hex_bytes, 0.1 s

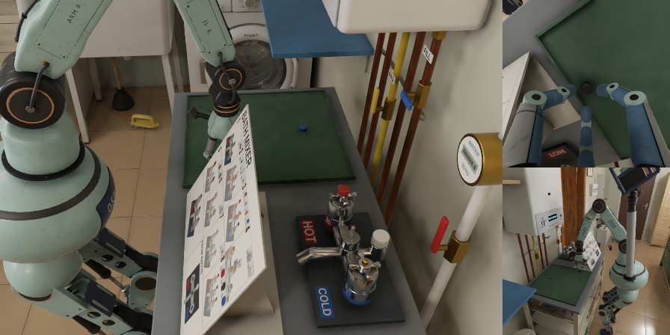R -57 766 889, -1 100 0, 81 1 59, 37, tips 0 -26 147, 23 13 147, -23 13 146. Base. Camera 827, 0 66 75, 100 0 0

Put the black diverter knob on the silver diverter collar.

80C80B8727FA7E0801BCF800800800800800800800800800800800800
